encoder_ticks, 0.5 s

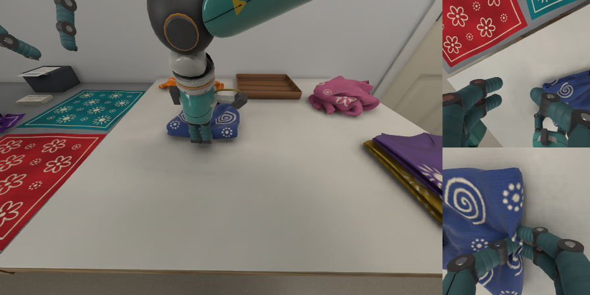R joints 90 21 -94 84 -118 67 95, 497 38 823, 37 0 -93, -93 6 -37, 0, tips 0 -5 142, 12 7 145, -12 8 145. L joints 91 71 -76 99 -78 85 17, 469 257 1008, 0 -5 -100, 86 -51 3, 33, tips 0 26 146, 12 -24 147, -12 -25 147. Torso joints 486. Base. Head 0 42. Camera 192 0 1049, 74 0 -67, 0 -100 0
3071,2288,983,3007,709,2814,3127,0,0,-5,142,12,7,145,-12,8,145,3081,2860,1183,3176,1156,3014,2237,33,0,26,146,12,-24,147,-12,-25,147,486,0,0,2048,2047,2526

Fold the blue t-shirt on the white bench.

3096,2297,988,3003,755,2816,3102,0,0,14,131,12,-8,137,-12,-9,136,3081,2860,1183,3176,1156,3014,2237,33,0,25,145,12,-24,147,-12,-25,146,486,0,0,2048,2046,2526
